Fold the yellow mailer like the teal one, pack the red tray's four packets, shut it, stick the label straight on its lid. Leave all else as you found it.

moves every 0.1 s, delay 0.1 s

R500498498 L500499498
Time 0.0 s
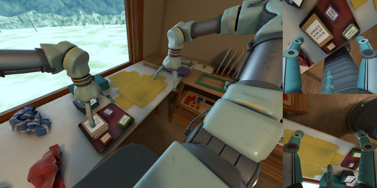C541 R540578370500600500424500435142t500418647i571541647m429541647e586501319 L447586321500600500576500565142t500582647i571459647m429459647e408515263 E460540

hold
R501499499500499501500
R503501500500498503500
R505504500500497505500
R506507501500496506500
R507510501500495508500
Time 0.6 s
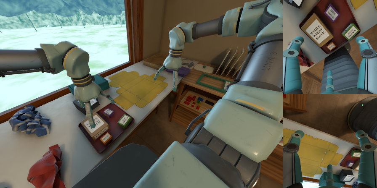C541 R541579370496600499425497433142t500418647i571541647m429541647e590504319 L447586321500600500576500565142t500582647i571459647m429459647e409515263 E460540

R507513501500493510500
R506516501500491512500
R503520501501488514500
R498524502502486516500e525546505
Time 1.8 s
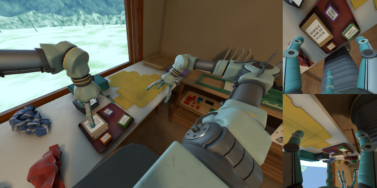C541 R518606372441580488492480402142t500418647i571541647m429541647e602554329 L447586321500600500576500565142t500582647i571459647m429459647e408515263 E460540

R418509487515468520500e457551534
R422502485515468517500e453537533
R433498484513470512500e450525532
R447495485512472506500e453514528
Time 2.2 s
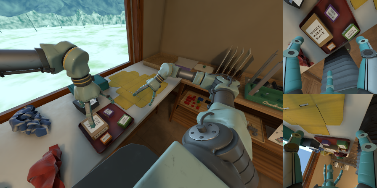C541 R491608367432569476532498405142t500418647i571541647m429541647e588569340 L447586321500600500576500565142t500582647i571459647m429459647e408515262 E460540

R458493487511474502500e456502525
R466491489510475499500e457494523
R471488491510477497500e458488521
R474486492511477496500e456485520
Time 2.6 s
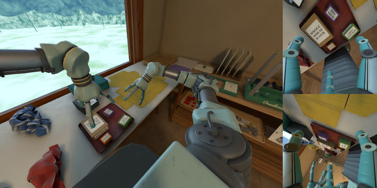C541 R479606363440572466557509418142t500418647i571541647m429541647e573568348 L447586321500600500576500565142t500582647i571459647m429459647e409515262 E460540

R477487494512478494500e456482518
R479489496514479491500e456477516
R482492500516481488500
R485493504518482485500
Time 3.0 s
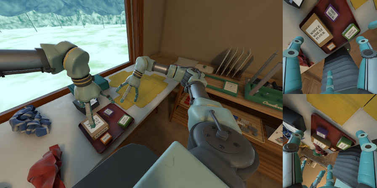C541 R472603362455581463577514438142t500418647i571541647m429541647e559561354 L447586321500600500576500565142t500582647i571459647m429459647e409515262 E460540

R489493509520484483500
R491491512520487482500
R493489514520490483500
R495487514518492484500
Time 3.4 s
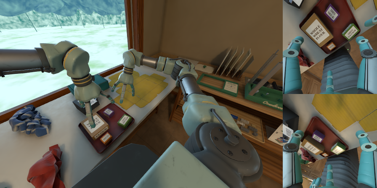C541 R469601366479595477589509456142t500418647i571541647m429541647e546551356 L447586321500600500576500565142t500582647i571459647m429459647e409515262 E460540

R496486513516494486500
R497486511514495489500
R498488508511496492500e480488499
R499490506508498494500
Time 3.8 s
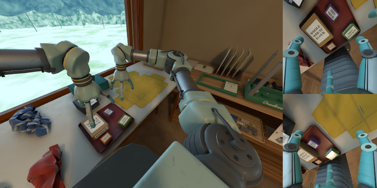C541 R468597372497600495593502464142t500418647i571541647m429541647e538543356 L447586321500600500576500565142t500582647i571459647m429459647e409515263 E460540

R499493503505499496500
hold
R500498499
hold
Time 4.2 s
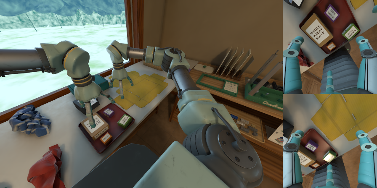C541 R468596373500600500594500465142t500418647i571541647m429541647e536542355 L447586321500600500576500565142t500582647i571459647m429459647e409515263 E460540

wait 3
R500497497
hold
R500497497
hold
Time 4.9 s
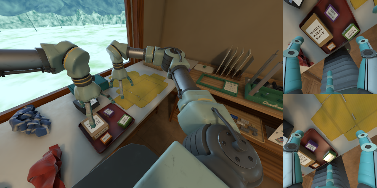C541 R468595373500600500594500465142t500418647i571541647m429541647e536542355 L447586321500600500576500565142t500582647i571459647m429459647e409515263 E460540

hold
B500499500
B500495501
B499489502
B499482503
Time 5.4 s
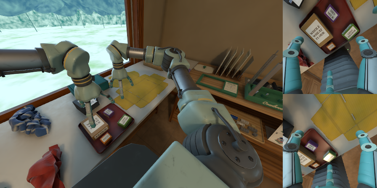C541 R468595373500600500594500465142t500418647i571541647m429541647e536542355 L448586321500600500576500565142t500582647i571459647m429459647e409515263 E460540

B499476503
B499470504
B498465505
B498461506
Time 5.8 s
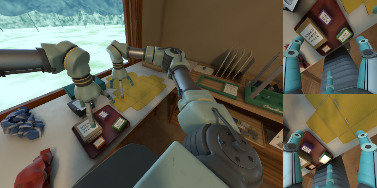C541 R468595373500600500594500465142t500418647i571541647m429541647e536542356 L447586321500600500576500565142t500582647i571459647m429459647e410515263 E460540

B498456506
B498451507
B498447508
B498444508
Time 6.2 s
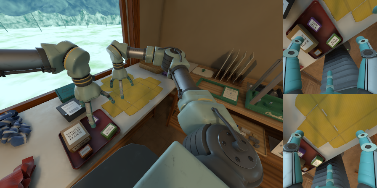C541 R468595373500600500594500465142t500418647i571541647m429541647e536542356 L447586321500600500576500565142t500582647i571459647m429459647e409515263 E460540

B498440508
B498437509
B497436510
B497434510
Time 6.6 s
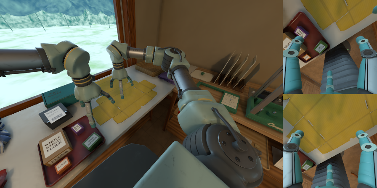C541 R468596373500600500594500465142t500418647i571541647m429541647e534542353 L447586321500600500576500565142t500582647i571459647m429459647e406515261 E460540

B497433510
B497432510
B497432510
B498433510
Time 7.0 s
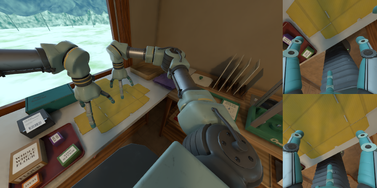C541 R468595373500600500594500465142t500418647i571541647m429541647e533542353 L447586321500600500576500565142t500582647i571459647m429459647e406515261 E460540

B498434509
B497435509
B497437509
B498440509
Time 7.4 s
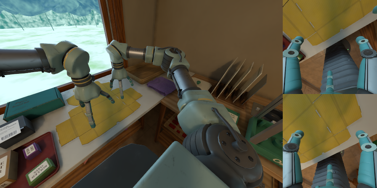C541 R467596372500600500594500465142t500418647i571541647m429541647e535542355 L447586321500600500576500565142t500582647i571459647m429459647e409515262 E460540

B498443508
B498447508
B498451507
B498455507
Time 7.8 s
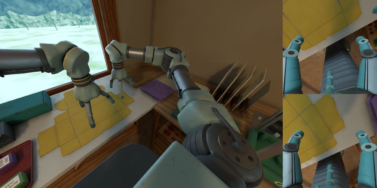C541 R467595372500600500594500465142t500418647i571541647m429541647e535542355 L447586320500600500576500565142t500582647i571459647m429459647e408515262 E460540

B498460506
B498465505
B499471504
B499476504
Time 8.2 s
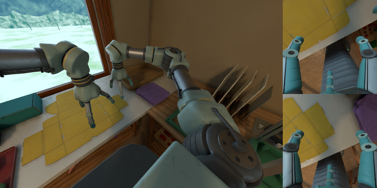C541 R467595372500600500594500465142t500418647i571541647m429541647e535542355 L447586320500600500576500565142t500582647i571459647m429459647e408515262 E460540

B499482503
B499488502
B500494501
hold
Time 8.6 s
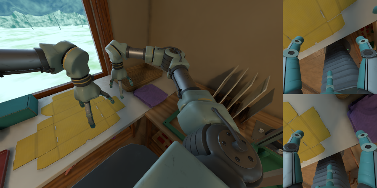C541 R467595372500600500594500465142t500418647i571541647m429541647e535542355 L447586320500600500576500565142t500582647i571459647m429459647e408515262 E460540

hold
hold
hold
hold
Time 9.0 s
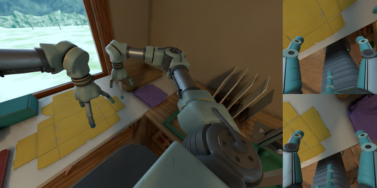C541 R468595373500600500594500465142t500418647i571541647m429541647e536542355 L447586321500600500576500565142t500582647i571459647m429459647e409515263 E460540

hold
hold
hold
hold
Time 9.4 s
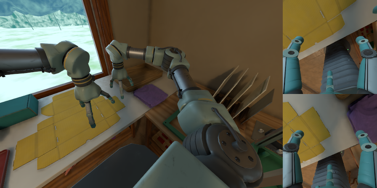C541 R468595373500600500594500465142t500418647i571541647m429541647e536542355 L447586321500600500576500565142t500582647i571459647m429459647e409515262 E460540

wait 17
E503500
E518502
E546506
E579511
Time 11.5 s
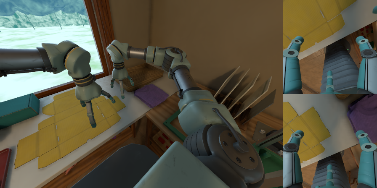C541 R473595374500600500592500462142t500418647i571541647m429541647e541542354 L451586323500600500579500562142t500582647i571459647m429459647e410515266 E462540

E610515
E632518
E643519
E641519
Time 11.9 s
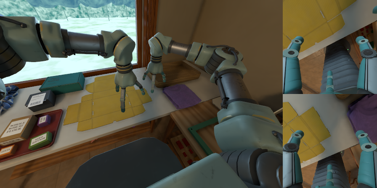C545 R542594370500600500565500424142t500418647i571541647m429541647e593540322 L499585335500600500598500520142t500582647i571459647m429459647e437513302 E489544

E626517
E600513
E565508
hold
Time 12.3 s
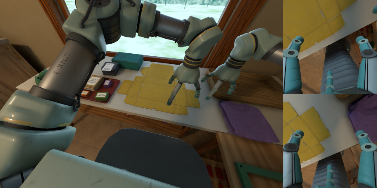C549 R607592330500600500519500402142t500418647i571541647m429541647e627539263 L552583321500600500595500468142t500582647i571459647m429459647e483512324 E519548

hold
hold
hold
hold
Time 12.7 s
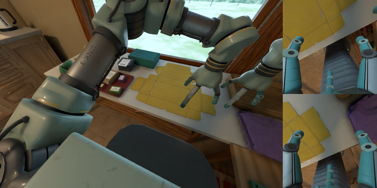C549 R615592322500600500511500401142t500418647i571541647m429541647e630539253 L559583317500600500592500461142t500582647i571459647m429459647e490511325 E523549

hold
R490500510500504500500 L490501515500493500500
R480503522500508500500 L481504532500485500500
R470506535500511500500 L472508550500477500500
R464509542500513499500 L466512559500473499500
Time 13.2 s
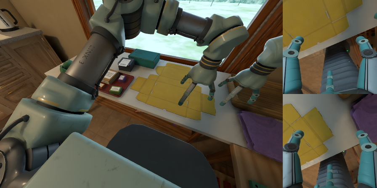C549 R610593328499600500504500400142t500418647i571541647m429541647e626539260 L554584326500600500597500474142t500582647i571459647m429459647e484513329 E523549

R462512545500515499500 L464516563500470500500
R462515545500516500500 L464520563500469500500
R463519543501516500500 L466526561500469500500
R464523542501516500500 L467531559501469500500
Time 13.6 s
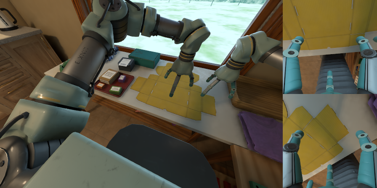C549 R597599344500600499485499401142t500418647i571541647m429541647e614543275 L543591348500600499599500510142t500582647i571459647m429459647e475519335 E523549

R465528540501515499500 L468538556501469500500
R467532538501515500500 L470543552501470500500
R470537535501515500500 L472551547501471500500
R474540531501514500500 L476554541501474500500
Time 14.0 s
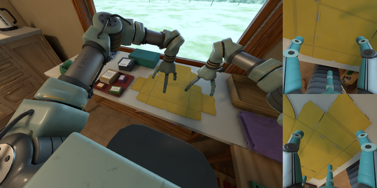C549 R586610358500600500467500406142t500418647i571541647m429541647e599550288 L533606366500600499589500545142t500582647i571459647m429459647e469530340 E523549

R479537523 L482550530501482500500
R486530515 L488540520
R492518506 L494524510
R497508501
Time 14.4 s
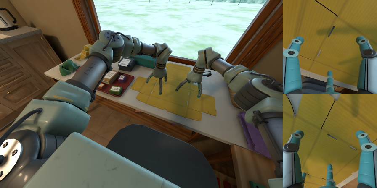C549 R581621364500600500460500408142t500418647i571541647m429541647e588557294 L528622375500600500581500559142t500582647i571459647m429459647e469541342 E523549

hold
R500499498500500500500 L500499498500500500500
hold
hold
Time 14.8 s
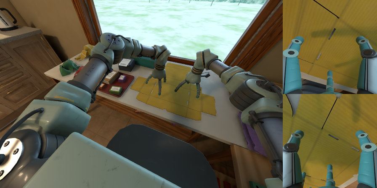C549 R580622365500600500460500408142t500418647i571541647m429541647e587558294 L528622376500600500581500559142t500582647i571459647m429459647e469542342 E523549

hold
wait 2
R500498496 L499497497
hold
hold
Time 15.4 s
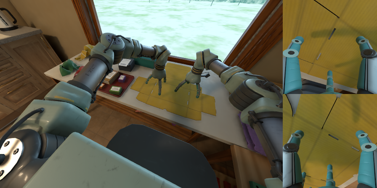C549 R580622365500600500460500408142t500418647i571541647m429541647e588558294 L528622375500600500581500559142t500582647i571459647m429459647e468541342 E523549

hold
R500506497 L500506499
R501514497 L500514499
R501520497500501500500 L500519499
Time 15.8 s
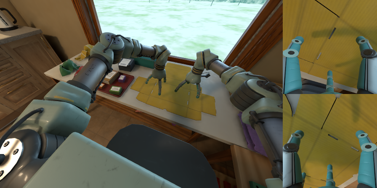C549 R581624365500600500460500408142t500418647i571541647m429541647e588559294 L528624375500600500581500559142t500582647i571459647m429459647e469543342 E523549

R500518498 L500518499
R499511498 L500512499
R499507497 L500506497
R500507493 L500506493
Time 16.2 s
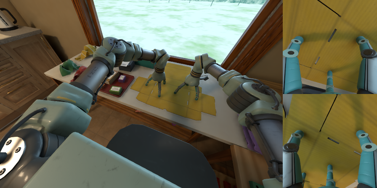C549 R581628365500600500459500409142t500418647i572541646m429541647e587562295 L528628376501600500581499559142t500582647i572459646m429459646e470545343 E523549

R501507487 L501506487
R502507477 L501506477i498500501
R503506468 L502506468
R503506463t500502501i498501501 L502506463i496500502
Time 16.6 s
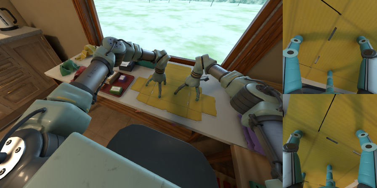C549 R581628361500600500459500409142t500416646i572540646m427540646e595562290 L529628372501600500581500559142t500583646i574459646m429459646e468544343 E523549

R503506462500500500500t500503501m503501501e536510476 L503505463t500498501i495500502
R503506463e532512476 L503505463i494500502m501501501
R503506464m504502501e529511476 L502505464t500497501i493501502
R503506468i497501501 L502505469i492501502
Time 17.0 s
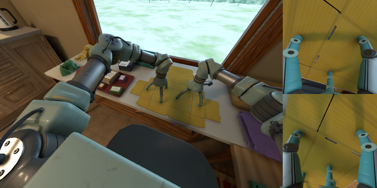C549 R582628350500600500459500409142t500417646i573541646m426540646e607563282 L530628361501600500581500559142t500584646i574458645m428458646e466542343 E523549

R502506474t500503502m505502502 L501505475m502502501
R502506483i496500501m505501502 L501505483t500497501i493501503
Ri496500501m506501502 Li493502503
Rt500503501m506500502 Lt500497501
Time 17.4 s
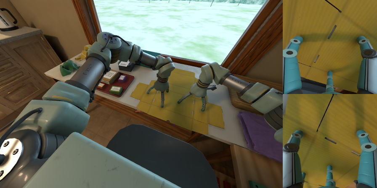C549 R583628343500600501459501409142t500417647i572541646m427542646e612564279 L530628354501600500581499559142t500583646i572458646m428458646e466541343 E523549

L499506496i492502503m502502501
Rt500504501m507500502
Ri496500501 Lt500496502
R500507496t500504501 L499502495501501500500t500490501i489506502m508505501
Ri495501502m507500502 L499496494502503500500t500487500i487507501m511507500
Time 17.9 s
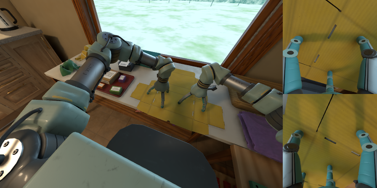C549 R583628343500600500459501409142t500417646i572541646m428542646e612564278 L530627353500600500581499558142t500579647i570460646m430460646e466541343 E523549

R500508496m507499502 L499490490504505500500t500488500m512506501
Rm508499502 L498484487505507499500t500491500i489506500m512506501
Rt500504501m508499503 L498480483505509499500t500494500i490506500m511506500
Ri494500502m508498503 L497480479505509499500t500495500i490506500m510506500
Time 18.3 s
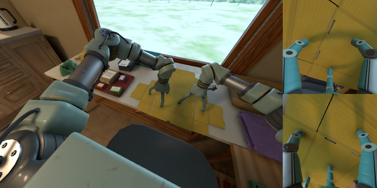C549 R583628343500600500459500409142t500418646i572541646m428542646e612564278 L530624350501600505585496552116t500567647i557467647m443467647e464536343 E523549

L497483476505510499500t500495500i496503500m504502500
L497486474506509499500t500494500i496502500m504502500
Rt500504502 L497489473506510499500t500493500i498501500
Ri494500502m509497504 L497492472505509500500t500492501i483510499m517510499
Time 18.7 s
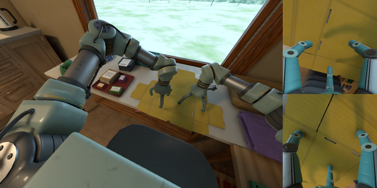C549 R583628343500600500459500409142t500418646i572541646m428542646e612564278 L529618340504599512591491540100t500559647i550471647m450471647e463530342 E523549

L496495471505509500500t500501500i499501500m502501500
Rt500505502 L496496471505509500500t500498500i496502500m504502500
Ri493500502 L496499471505510499500t500500499i507496500m493496500e508491496
L497502472505510499500e510494496
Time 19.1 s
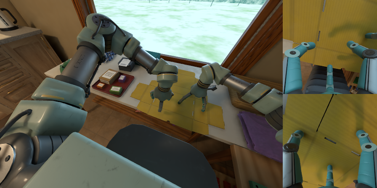C549 R583628343500600500460500409142t500418647i572541646m428542646e612564278 L527617332506598517595489531092t500557647i545474647m455474647e465527340 E523549

Rm510497504 L497506473505510499500
L498511475505509499500
L499516479505509499500
Rm510496503 L500521485505509499500
